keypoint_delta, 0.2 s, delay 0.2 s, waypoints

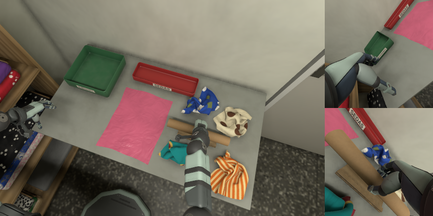R 154 881 278, 0 100 -1, 30 1 95, 39, tips 13 14 104, 17 66 105, 4 66 105, -10 66 102. L -498 753 302, 0 100 0, -34 0 -94, 81, tips 13 10 103, 18 -89 104, 3 -89 105, -11 -90 102. Base. Camera 957, -1 91 41, 100 1 0

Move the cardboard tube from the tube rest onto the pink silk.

R440480510504500514496500486t500514497i500491499m500495499r500498500 L499501501 B500500500
